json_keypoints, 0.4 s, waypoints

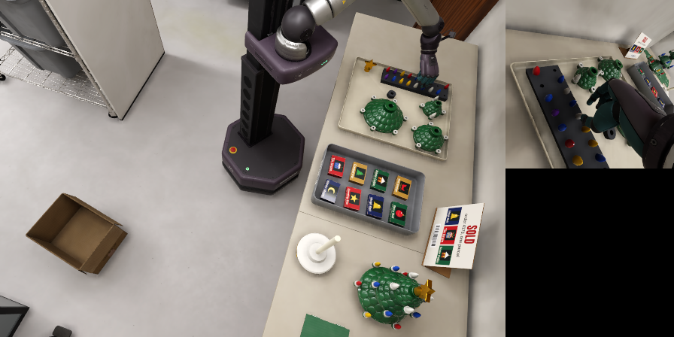R 397 507 908, 0 0 -100, 94 -35 0, 12, tips 15 28 124, 15 66 125, 7 43 74, -10 40 66, -22 39 59. Base. Camera 666 -672 1953, -31 28 -91, 58 81 5
{"arm": {"points": [396.6, 507.3, 1027.9, 382.2, 512.9, 907.8, 411.9, 501.9, 907.9], "thumb": [15.5, 27.8, 123.8], "index": [15.3, 65.9, 125.5], "middle": [6.5, 43.0, 74.3], "ring": [-9.8, 40.1, 65.8], "little": [-21.5, 38.7, 59.5]}, "base": [0.0, 0.0, 0.000]}

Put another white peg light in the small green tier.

{"arm": {"points": [386.0, 512.8, 1003.9, 371.3, 518.8, 883.8, 401.0, 506.9, 883.9], "thumb": [15.8, 27.2, 123.9], "index": [15.4, 66.4, 125.4], "middle": [6.2, 43.2, 73.1], "ring": [-9.9, 39.9, 65.7], "little": [-21.3, 38.6, 59.0]}, "base": [-0.1, -0.6, 0.000]}
